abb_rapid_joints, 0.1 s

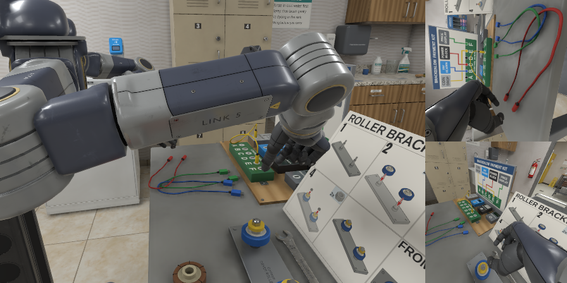R joints 88 86 -80 80 123 -77 -21, 435 -398 215, -16 44 -88, 94 34 0, 15, tips 15 26 124, 15 68 125, 7 44 74, -10 40 66, -21 39 60. L joints 31 75 -130 132 4 -100 64, 367 140 63, 40 53 -75, -79 61 0, 7, tips 15 -31 123, 16 -62 124, 6 -44 74, -10 -40 65, -21 -39 59. Torso joints 567. Base. Camera 148 -778 426, 37 86 -35, 92 -39 0
T_ROB_R: MoveAbsJ [88.5,85.5,-79.6,79.7,123.5,-77.1,-21.4], vmax, fine, tool0;
T_ROB_R: g_MoveTo 14.7;
T_ROB_R: Set_thumb [15.3,25.9,124.2];
T_ROB_R: Set_index [15.3,67.6,124.8];
T_ROB_R: Set_middle [6.7,43.7,74.3];
T_ROB_R: Set_ring [-9.5,40.1,65.5];
T_ROB_R: Set_little [-21.4,39.2,59.5];
T_ROB_L: MoveAbsJ [30.5,75.1,-129.8,131.8,4.1,-99.9,63.7], vmax, fine, tool0;
T_ROB_L: g_MoveTo 7.1;
T_ROB_L: Set_thumb [15.2,-30.6,123.1];
T_ROB_L: Set_index [15.6,-61.8,124.3];
T_ROB_L: Set_middle [6.2,-43.5,73.7];
T_ROB_L: Set_ring [-9.7,-40.4,65.4];
T_ROB_L: Set_little [-21.3,-39.1,59.0];
Set_torso [566.8];
Set_base [0.0,0.0,0.0];

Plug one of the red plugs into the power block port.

T_ROB_R: MoveAbsJ [88.3,85.5,-79.5,79.2,123.5,-77.5,-21.8], vmax, fine, tool0;
T_ROB_R: Set_thumb [15.1,25.2,124.2];
T_ROB_R: Set_index [15.2,67.3,124.8];
T_ROB_R: Set_middle [6.6,43.5,73.9];
T_ROB_R: Set_ring [-9.6,39.9,65.1];
T_ROB_R: Set_little [-21.0,38.7,59.6];
T_ROB_L: MoveAbsJ [26.7,71.4,-134.0,127.8,0.0,-103.9,64.8], vmax, fine, tool0;
T_ROB_L: g_MoveTo 12.8;
T_ROB_L: Set_thumb [15.4,-26.8,124.7];
T_ROB_L: Set_index [14.9,-66.7,125.6];
T_ROB_L: Set_middle [6.1,-43.6,73.5];
T_ROB_L: Set_ring [-9.7,-40.6,66.0];
T_ROB_L: Set_little [-20.5,-39.1,58.8];
Set_base [0.0,0.1,0.0];
